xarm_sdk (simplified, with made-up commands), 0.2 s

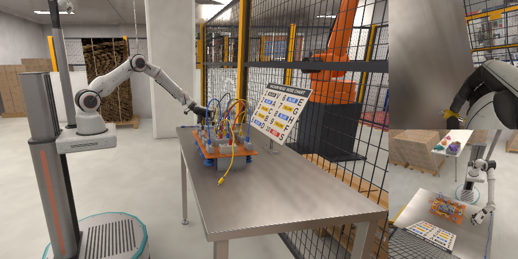R 790 19 913, -4 -65 -76, 100 -9 2, 0, tips 23 51 154, 26 78 157, 9 64 90, -14 61 80, -31 59 73. Base. Camera 205 -1385 1368, 31 91 -28, 95 -32 -1
arm.set_servo_cartesian([789.9, 19.2, 913.3, 178.5, 40.4, 84.1])
arm.set_gripper_position(0)
arm.move_thumb(23.3, 50.7, 153.9)
arm.move_index(26.4, 78.2, 156.6)
arm.move_middle(9.4, 63.7, 90.1)
arm.move_ring(-14.1, 60.6, 80.3)
arm.move_little(-31.2, 59.4, 73.1)
base.move(0.0, 0.0, 0.0)

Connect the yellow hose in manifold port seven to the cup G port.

arm.set_servo_cartesian([788.7, 20.6, 931.4, 176.0, 40.9, 86.5])
arm.move_thumb(28.3, 72.7, 142.8)
arm.move_index(30.6, 56.6, 142.9)
arm.move_middle(9.4, 63.7, 89.4)
arm.move_ring(-14.3, 61.1, 79.0)
arm.move_little(-30.5, 58.9, 73.5)
base.move(0.0, 0.1, 0.0)
